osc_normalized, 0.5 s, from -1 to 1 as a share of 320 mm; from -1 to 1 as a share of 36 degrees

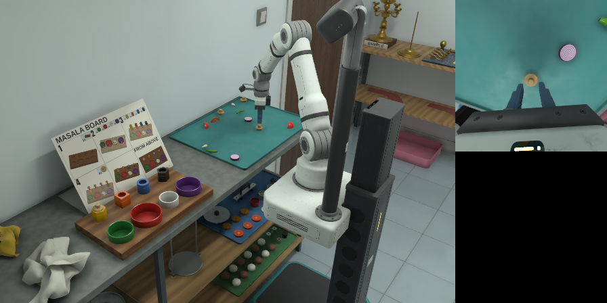R 495 -269 63, 0 0 -100, 52 -85 0, 32. Base. Camera -558 1335 1043, 52 -68 -52, -79 -61 1

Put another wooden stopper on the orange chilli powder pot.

[0.001, 0.001, -0.086, 0.000, 0.000, 0.000, 0.42, 0.000, 0.000, 0.000]
